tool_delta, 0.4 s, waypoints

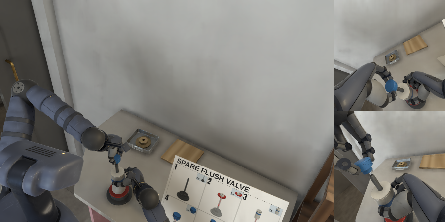R -155 964 749, -80 53 28, 34 0 94, 32, tips 21 14 124, 15 78 126, 6 45 63, -10 43 56, -22 41 51. L -162 841 750, 0 100 0, -26 0 -96, 26, tips 15 -27 123, 23 -68 125, 6 -68 125, -10 -42 56, -22 -42 51. Base. Camera 1078, 3 63 78, 100 -4 0

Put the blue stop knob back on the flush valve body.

R496500501500500500485t501531492i504471492m500500500r500500500l500500500 L501499506500500500485t502478493i499512497m499510496r500499500l501500500 B500500500
